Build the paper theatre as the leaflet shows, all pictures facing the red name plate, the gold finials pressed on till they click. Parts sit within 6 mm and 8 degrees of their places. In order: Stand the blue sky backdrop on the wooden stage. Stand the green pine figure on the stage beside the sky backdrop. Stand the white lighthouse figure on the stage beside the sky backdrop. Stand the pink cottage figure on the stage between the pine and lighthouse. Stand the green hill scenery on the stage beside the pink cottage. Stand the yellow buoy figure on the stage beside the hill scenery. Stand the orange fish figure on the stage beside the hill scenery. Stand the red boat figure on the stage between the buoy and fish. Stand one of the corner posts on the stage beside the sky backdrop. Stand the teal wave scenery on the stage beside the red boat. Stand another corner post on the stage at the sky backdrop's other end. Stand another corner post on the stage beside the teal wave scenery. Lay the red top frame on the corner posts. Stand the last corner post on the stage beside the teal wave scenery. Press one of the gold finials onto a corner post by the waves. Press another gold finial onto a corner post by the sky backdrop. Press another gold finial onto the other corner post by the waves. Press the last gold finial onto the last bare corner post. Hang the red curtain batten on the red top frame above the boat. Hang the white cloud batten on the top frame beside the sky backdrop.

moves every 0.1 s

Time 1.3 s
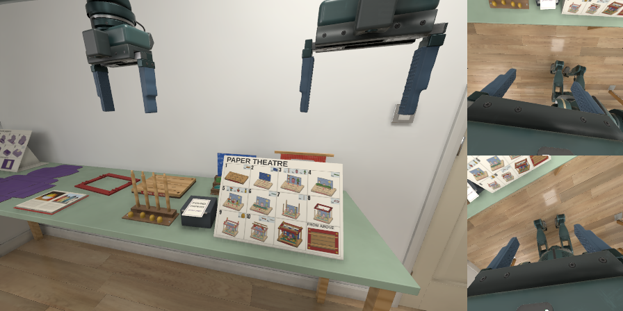C518 R541503310499600500591501458110e559485246 L451505336499600500591501458110e415485280 E524517

hold
R500498500 L500498500
R500494500e500494500 L500494500e500494500
R500489500e501487499 L500489500e500488500
R500483500e501481499 L500483500e499482500
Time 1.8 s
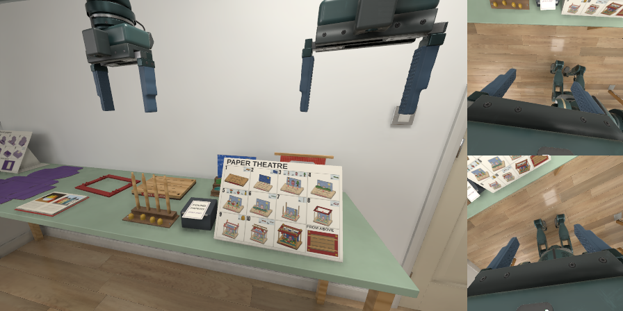C518 R541503310499600500591501458110e559486246 L451504336499600500591501458110e415486279 E524517

R500478500e499480501 L500478500e500479500
R500473500e494478501 L500474500e503477501
R500473500e490477499 L500473500e503477501
R500476500e494477499 L500476500e502477500
R500478500e499478500 L500478500e500478500
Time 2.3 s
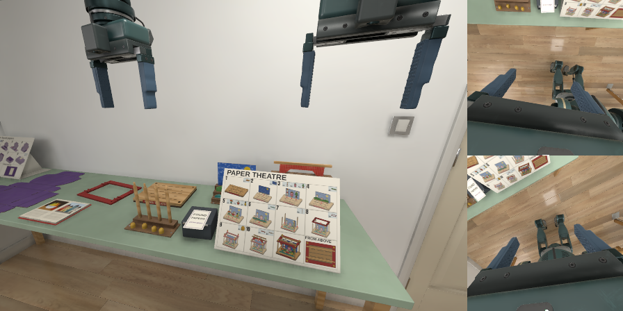C518 R541501310499600500591501458110e557486247 L451503336499600500591501458110e416486280 E524517

R500479500e501478500 L500479500e500478500
R500478500e499478499 L500478500e500478500
R500477500e498478499 L500477500e501478500
R500479500e503478501 L500478500e499478500
R500479500e504479501 L500479500e499478500
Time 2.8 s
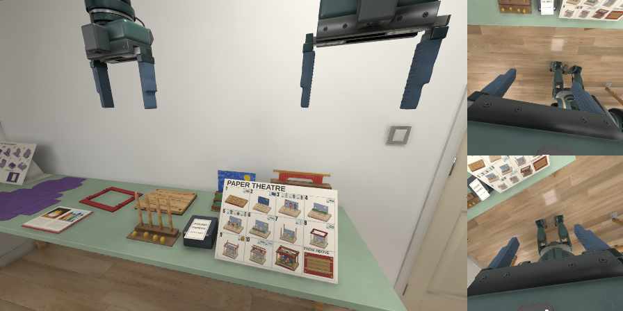C518 R541501310499600500591501458110e557486247 L451503336499600500591501458110e416486280 E524517

R500479500e502478500 L500479500e499478500
R500477500e497477499 L500477500e500478500
R500478500e499478500 L500478499e500478500
R500478500e500478500 L500478500e500478500
R500478500e499478500 L500478500e500478500
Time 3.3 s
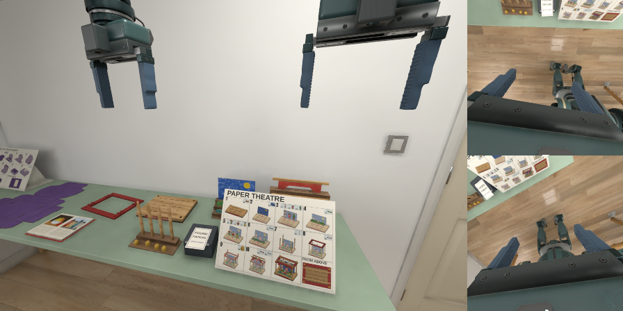C518 R541501310499600500591501458110e557486247 L451503336499600500591501458110e416486280 E524517

R500478500e501478500 L500478500e500478500
R499479500e503479501 L500479500e500478500
R500482500e508480502 L500482500e498479500
R501486501e509480499 L500487500e496482499
R501492501e505487499 L500492500e497489499
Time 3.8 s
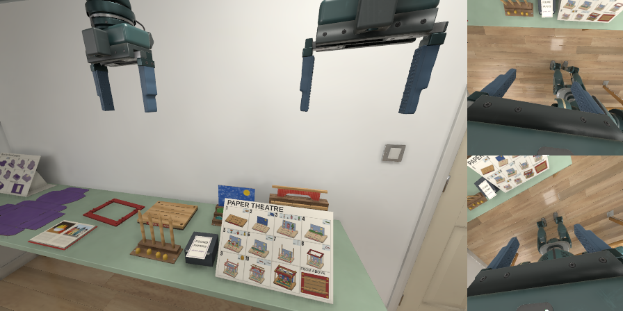C518 R541503310499600500591501458110e559486247 L451505336499600500591501458110e415486279 E524517

hold
hold
hold
hold
hold
E493507
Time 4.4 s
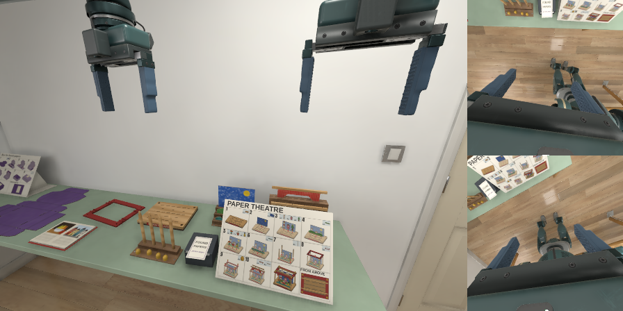C518 R541503310499600500591501458110e559485247 L451505336499600500591501458110e415485279 E524517

E471529
E440559
E416583
E412587
E432568
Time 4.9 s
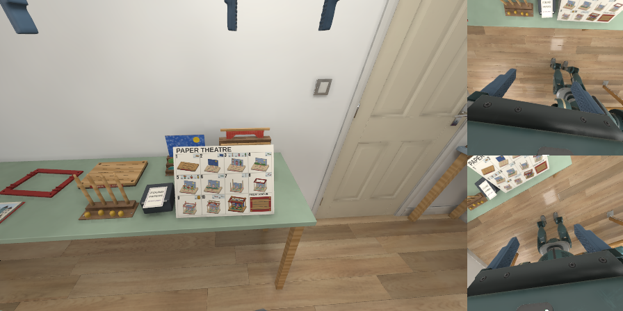C536 R511494321499600500599501489110e549476266 L417496316499600500599501489110e401477251 E505536

hold
hold
hold
hold
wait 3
L499500500
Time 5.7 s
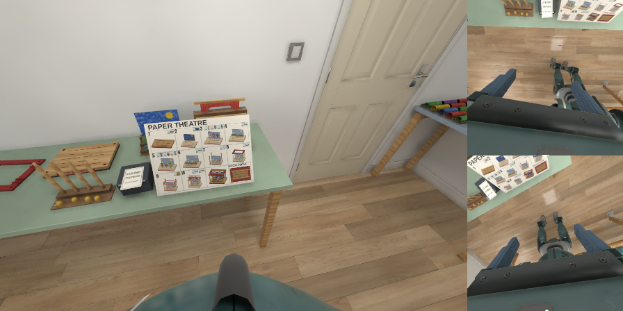C542 R502492322499600500600501499110e544474272 L409494309499600500600501499110e399474243 E500541

L497500499
L493501498501500499500
L489502496503499498500
L484503494504499497500e490505487
L480504493505499496500e489506484
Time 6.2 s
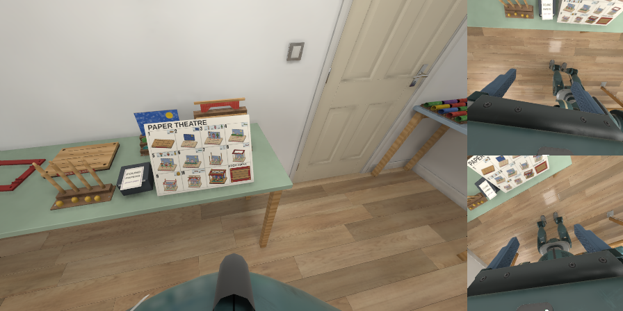C542 R502492322499600500600501499110e544474272 L404494308502600503600498499110e396476240 E500541

L478506492505499496500e486509482
L475508491506499495500e483514481
L472511490507500494500e481517479
L471516490508501494500e479521478
L472519491508501493500e478524478
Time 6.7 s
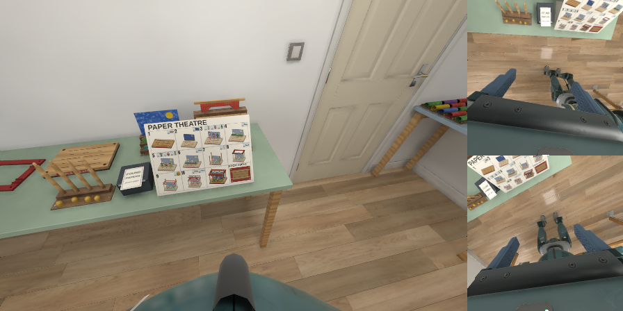C542 R502492322499600500600501499110e544474272 L391499303512598515599488499110e387484230 E500541

L474523494509502492500e477529480
L476527497510504492500e476533482
L480532500510506492500e477536484
L486534504510507491500e478539489
L494536509511509491500e479543494
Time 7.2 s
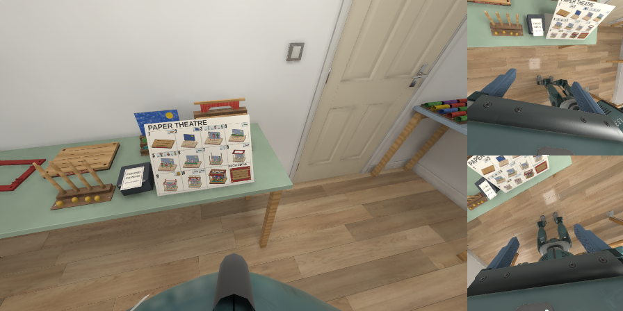C542 R502492322499600500600501499110e545474272 L379514302528591530596474488110e375501221 E500541

L502538515511511491500e480545500
R500500500 L511540521511513491500e482546508
L520541526510515492500e484547517
L531543530509517492500e487546525
L542544533506520493500e491542533
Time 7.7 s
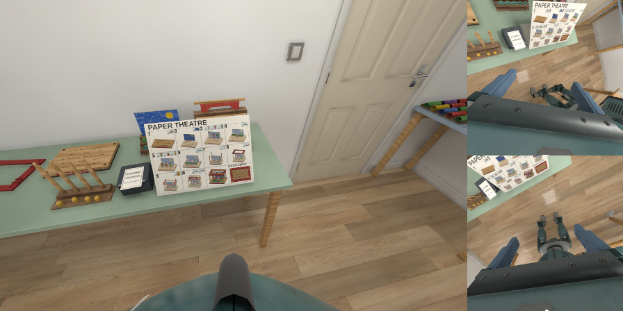C542 R502492322499600500600501499110e544474272 L386535313551578536584464460110e366526227 E500541

L553544533504522494500
Re500500501 L560543530502523496500e500534548
L564539526500523499500e504528550
L566534522500524502500e509517553
L565532519500524504500e513512551
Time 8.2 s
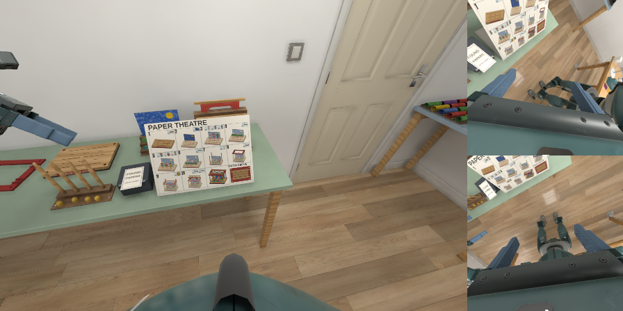C542 R502492322499600500600501499110e545474272 L417557327565574513559460429110e367542251 E500541

L558527516502522506500e516503549
L550524515503521508500e518498546
L541522516504520510500e520493542
L532520517505519511500e521487539
Re501500500 L523518518506517513500e521482533
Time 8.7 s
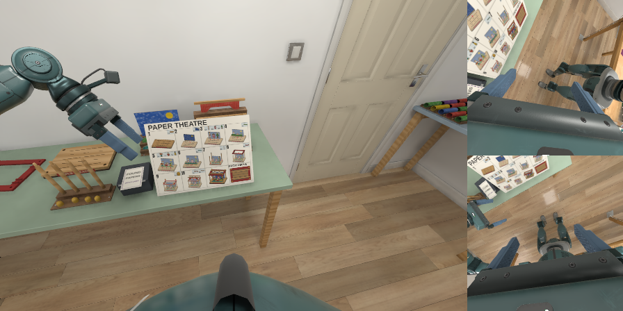C542 R502492322499600500600501499110e545474272 L441570335555583493532471410110e377540275 E500541

L516515518506515514500e522480530
L510512518506514515500e522478526
L505509519506512515500e522477523
L500507518506511515500e520478518
L497504517506510514500e519478515
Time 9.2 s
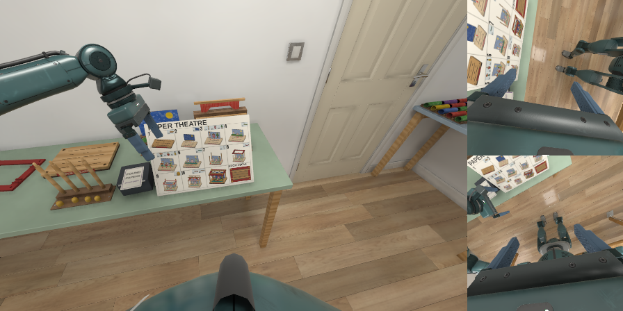C542 R502492322499600500600501499110e545474272 L446576345530595492514487402110e389529288 E500541

L495501516506509514500e518480513
L494498515505508513500e517480510
L493497513504507512500e515482508
L493497511504505510500e512484505
L494496509503504508500e510487504
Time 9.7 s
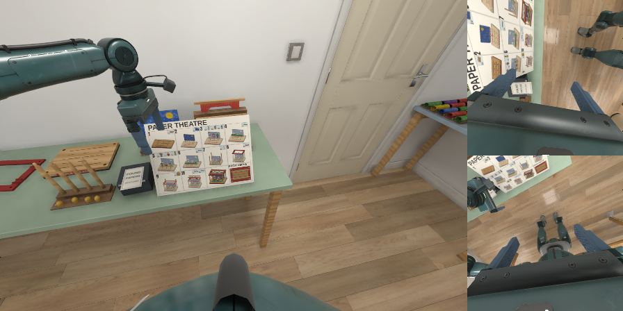C542 R502492322499600500600501499110e545474272 L443576352507600497502497400110e397519292 E500541

L495497508502503507500e508491502
L496497506502502505500e506493502
hold
L499499501
hold
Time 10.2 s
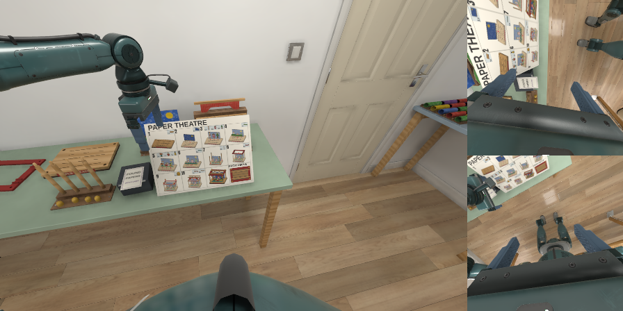C542 R502492322499600500600501499110e545474272 L441575355500600500499500400110e399516293 E500541

hold
hold
B503501501
B510505503
B520511506
B531517509
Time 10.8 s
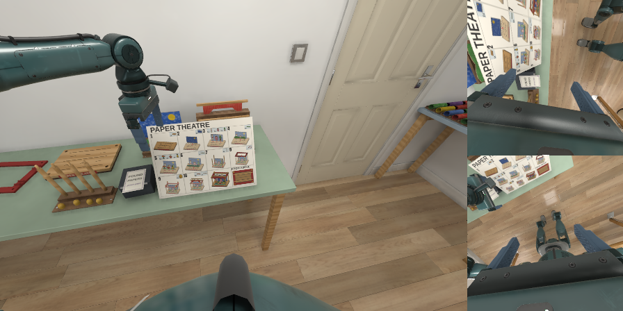C542 R502492322499600500600501499110e545474271 L441574355500600500499500400110e400516292 E500541

B540522512
B548526515
B554530517
B558532518
B560533518
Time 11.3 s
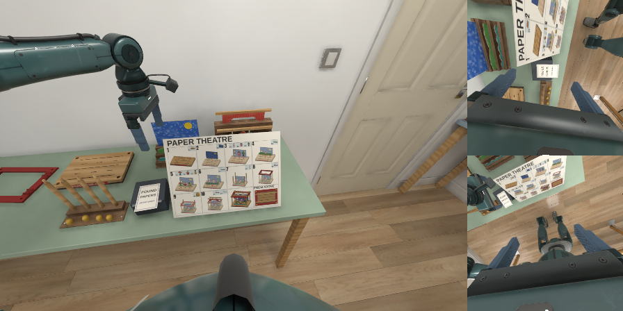C542 R502492322499600500600501499110e547474268 L441575355500600500499500400110e402516290 E500541

B560533518
B559533518
B556531517
B551528516
B544524514
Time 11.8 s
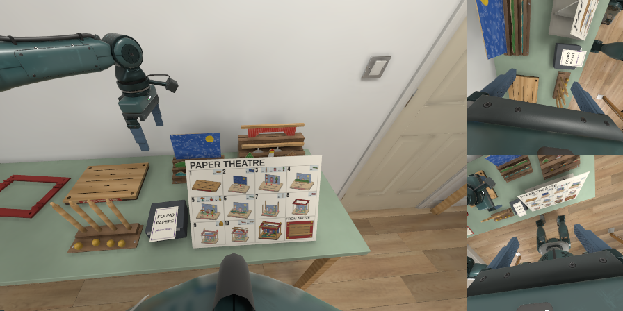C542 R502492322499600500600501499110e546474269 L442575354501600500499500400110e401516291 E500541

B536520511
B527515508
B517509505
hold
hold
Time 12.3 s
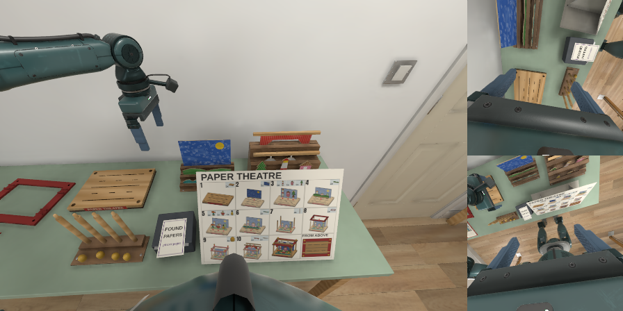C542 R502492322499600500600501499110e545474272 L442575354501600500499500400110e400516293 E500541

B500500500
B502501501
B504502501
B505503501
B505503501
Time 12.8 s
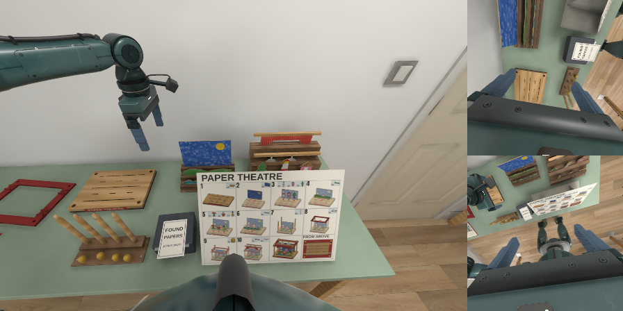C542 R502492322499600500600501499110e545474272 L441575355500600500499500400110e400516293 E500541

B505503502
B506503502
B507504502
B508504502
B508504503
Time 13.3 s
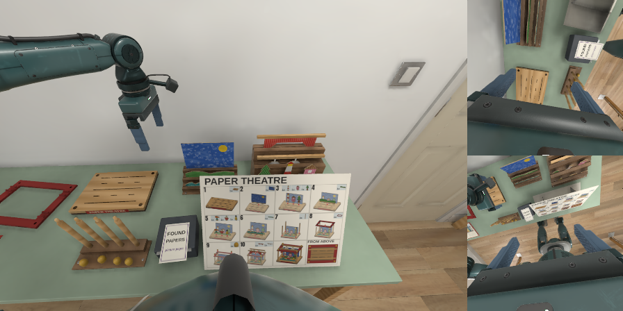C542 R502492322499600500600501499110e545474272 L441575355500600500499500400110e400516293 E500541

B508504503
B509505503
B510505502
B510505503
B509505503
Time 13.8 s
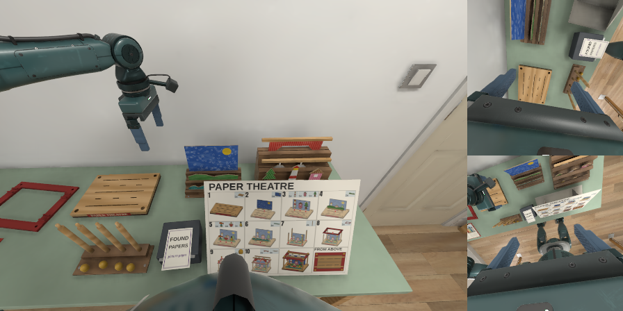C542 R502492322499600500600501499110e545474271 L441575355500600500499500400110e400516293 E500541

B509506503
B510506503
B510505503
B510505503
B510505503
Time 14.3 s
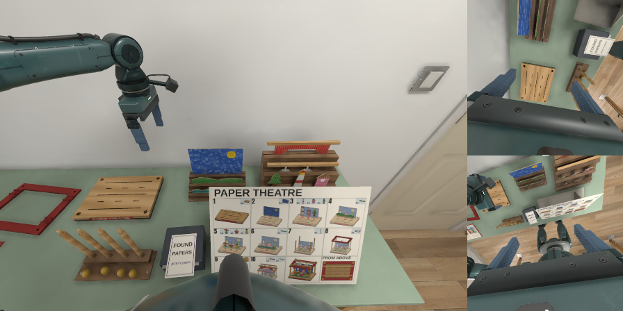C542 R502492322499600500600501499110e545474271 L441575355500600500499500400110e400516293 E500541

B510505503
B509505503
B509505503
B508504502
B508504502
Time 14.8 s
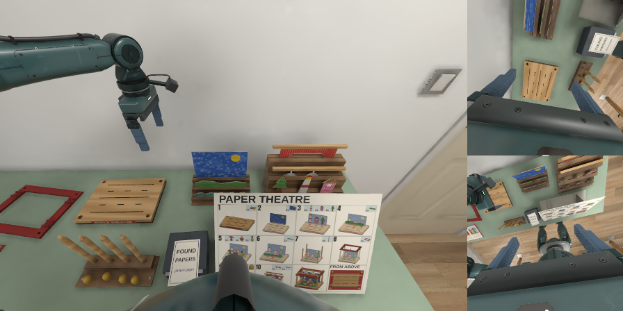C542 R502492322499600500600501499110e545474272 L442575355500600500499500400110e400516293 E500541

B507504502
B507504502
B506503502
B505503502
B504502501
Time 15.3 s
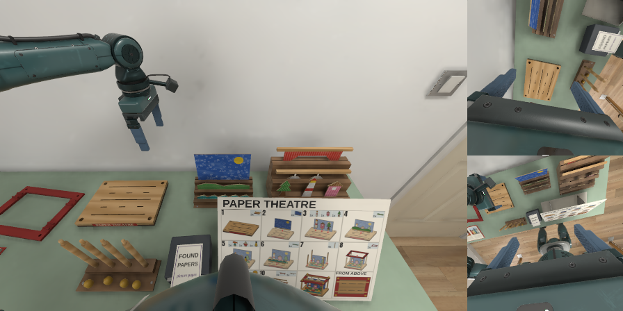C542 R502492322499600500600501499110e545474272 L441575355500600500499500400110e400516293 E500541

B503502501
B503501501
hold
hold
hold
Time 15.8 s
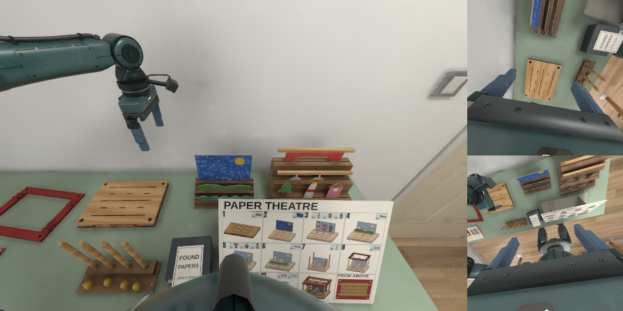C542 R502492322499600500600501499110e545474272 L441575355500600500499500400110e399516293 E500541

hold
hold
hold
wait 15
L509504502500500500460
L519509504500500500460
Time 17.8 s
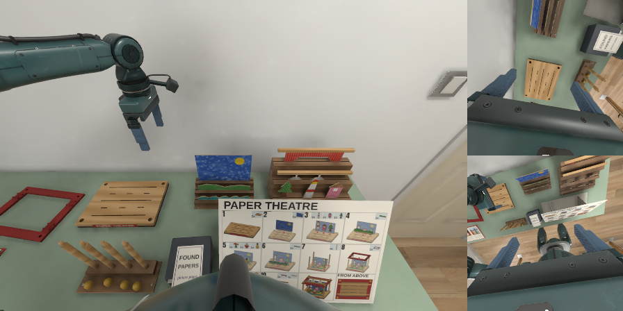C542 R502492322499600500600501499110e545474272 L443575355500600500499500400104e400516294 E500541

L529515507500500500460
L535518509500500500460
L540520510500500500460e530507518
L543521510500500500460e534508518
L544521510500500500460e536510517
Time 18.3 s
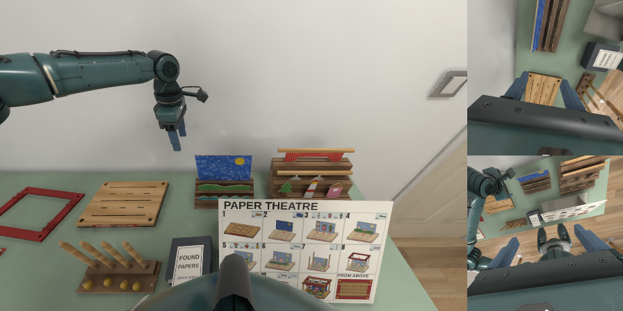C542 R502492322499600500600501499110e545474272 L461584359500600500499500400059e414520302 E500541

L543521510500500500461e537512515
L539519509e535512512
L534517508e533512510
L526513506
L518509504
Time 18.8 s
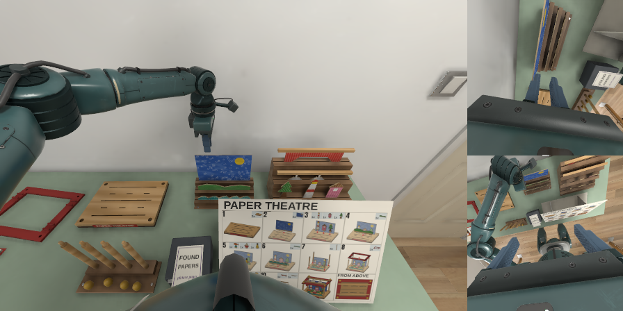C542 R502492322499600500600501499110e545474272 L480594363500600499499499400020e432526308 E500541

L509504503
L503502501
hold
hold
L507506505
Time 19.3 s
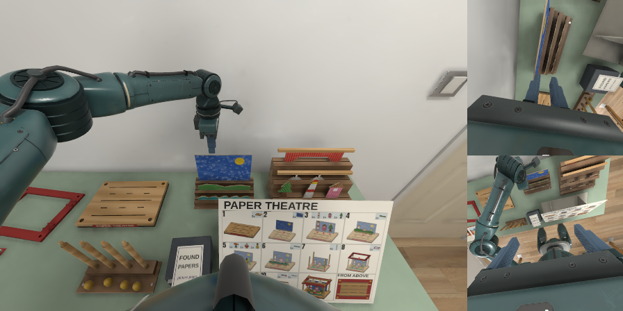C542 R502492322499600500600501499110e545474272 L482595364500600500499500400020e434527308 E500541

L515513510
L521519513
L520521513500499500500
L514521510
L506519505
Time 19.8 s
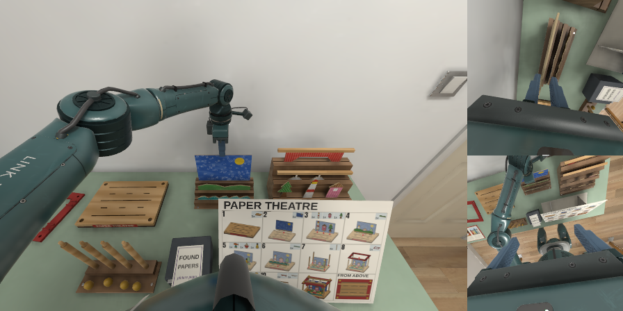C542 R502492322499600500600501499110e545474272 L490604369500600499500499400020e448536309 E500541

L502517502
L500517501
L500516501
L500515500501500499489
L500509499
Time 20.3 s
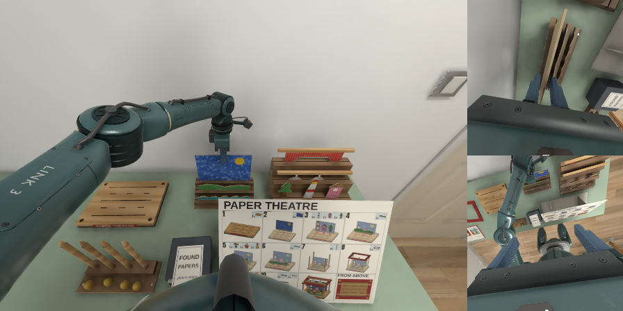C542 R502492322499600500600501499110e545474272 L491612370500600500500500400017e450541309 E500541

L500503497500500500483
L500500496
L500500498
L500500499
hold
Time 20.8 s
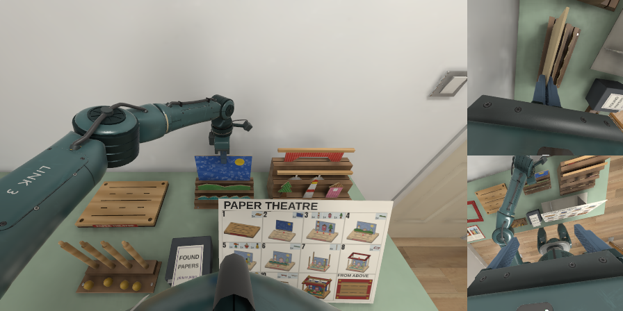C542 R502492322499600500600501499110e545474272 L491613369500600500500500400002e449541309 E500541

hold
L500488500e497489499
L497476500e494482500
L484470500e481478500
L469474499
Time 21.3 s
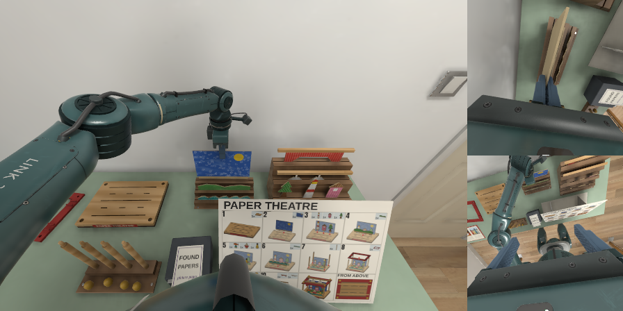C542 R502492322499600500600501499110e545474272 L488606369500600500500500400002e445536310 E500541

L455483500
L448493499
L445498500e457495492
L444499500e460494490
L444500499e463495489
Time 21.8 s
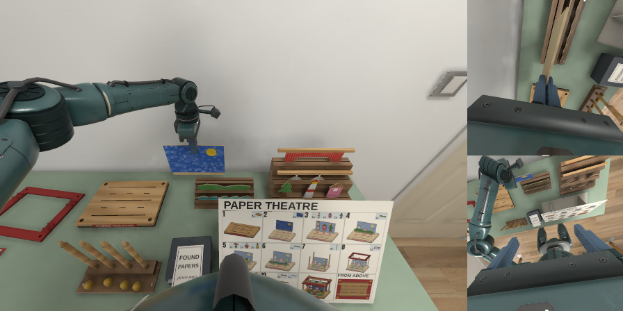C542 R502492322499600500600501499110e545474272 L462601368500600500500500400002e423531307 E500541

L444499500
L444500500
L445500500500499500500
L445500499
L445500499e477499488
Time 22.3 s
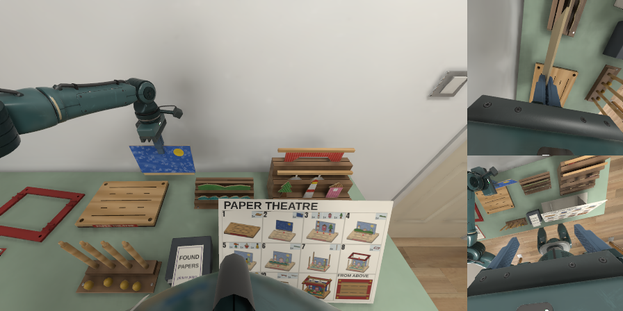C542 R502492322499600500600501499110e545474272 L434601368501600500500500400002e406531300 E500541

L444503500
L445506500
L446513499
L449518500
L453522500
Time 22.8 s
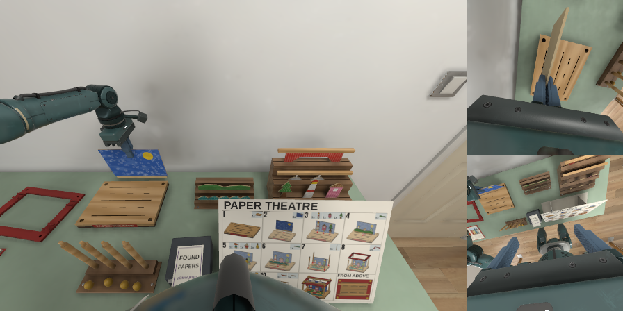C542 R502492322499600500600501499110e545474272 L405606368501600500500500400002e398535296 E500541

L460522500
L473521500
L485518500
L495511501
hold
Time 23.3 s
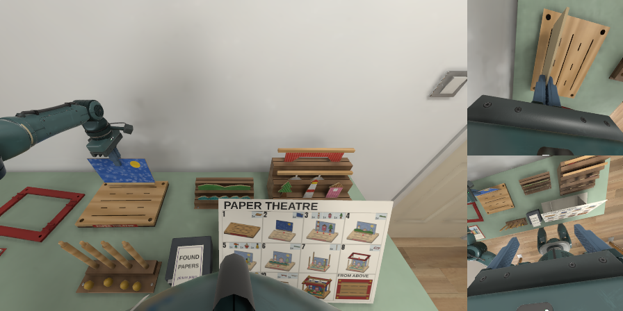C542 R502492322499600500600501499110e545474272 L392616368500600500500500400002e398542296 E500541

hold
hold
L499504500e502500502
L499509500499499500500e506503504
L500510501
